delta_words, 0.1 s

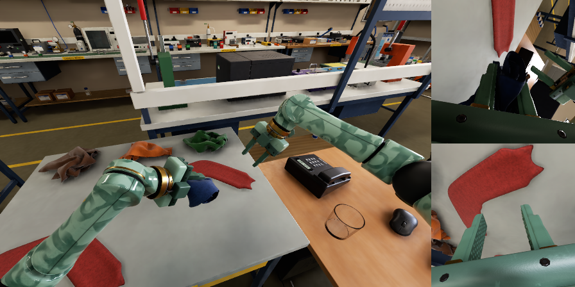R 123 392 423, -48 88 1, 59 33 -74, 46. L -51 373 306, 57 62 54, 45 -78 42, 17. Base. Head -6 38. Camera 1320, 0 61 79, 100 0 0

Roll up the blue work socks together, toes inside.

R right 1 down 2 away 3 tipaway 1 ccw 5 tipright 7 L right 8 down 1 near 14 cw 2 close 6 B500500500 E500501
